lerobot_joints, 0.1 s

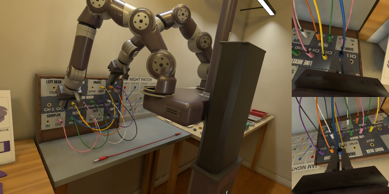R joints -62 35 6 97 117 -39 -69, 409 193 335, 65 0 -76, 0 100 0, 12. L joints 44 33 26 111 -55 -32 13, 437 418 209, 64 1 -77, 0 100 1, 12. Torso joints 831. Base. Camera -372 647 456, 72 -66 -21, -65 -75 12
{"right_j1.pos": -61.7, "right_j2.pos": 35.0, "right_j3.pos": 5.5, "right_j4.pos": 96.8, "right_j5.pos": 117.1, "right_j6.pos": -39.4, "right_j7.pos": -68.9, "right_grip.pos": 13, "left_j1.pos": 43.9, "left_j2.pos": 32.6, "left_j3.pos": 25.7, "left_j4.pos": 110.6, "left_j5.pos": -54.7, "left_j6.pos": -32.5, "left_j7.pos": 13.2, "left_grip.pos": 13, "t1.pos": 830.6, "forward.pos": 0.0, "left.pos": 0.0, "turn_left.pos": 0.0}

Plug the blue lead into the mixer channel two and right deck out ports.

{"right_j1.pos": -61.7, "right_j2.pos": 35.0, "right_j3.pos": 5.5, "right_j4.pos": 96.8, "right_j5.pos": 117.1, "right_j6.pos": -39.5, "right_j7.pos": -68.9, "right_grip.pos": 1, "left_j1.pos": 42.9, "left_j2.pos": 33.5, "left_j3.pos": 24.9, "left_j4.pos": 109.4, "left_j5.pos": -55.1, "left_j6.pos": -31.6, "left_j7.pos": 14.7, "left_grip.pos": 1, "t1.pos": 830.6, "forward.pos": 0.0, "left.pos": 0.0, "turn_left.pos": 0.0}
